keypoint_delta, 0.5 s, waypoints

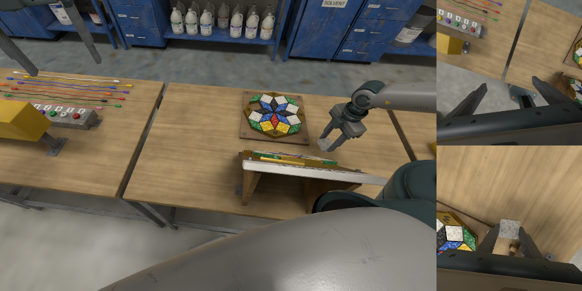R 455 654 436, 0 100 0, 19 0 -98, 53. L -359 265 402, 0 100 0, 94 0 34, 128. Base. Head -20 57. Camera 734, 0 84 54, 100 0 0

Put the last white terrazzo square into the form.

R344499656499500493500501514 L500500500500500500500500500 B500500500 E500500
